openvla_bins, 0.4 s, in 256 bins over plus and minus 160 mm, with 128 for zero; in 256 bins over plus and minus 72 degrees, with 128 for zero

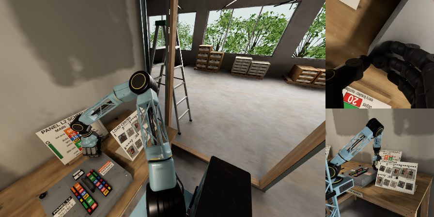R -496 316 816, 1 83 56, 0 56 -83, 32, tips 0 -29 176, 30 26 178, 0 27 178, -30 27 178. Base. Camera 836, 0 -83 -56

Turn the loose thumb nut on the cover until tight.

128 128 128 127 72 90 55 128 128 128 128 128 128 128 128 128 128 128 128 128 128 128
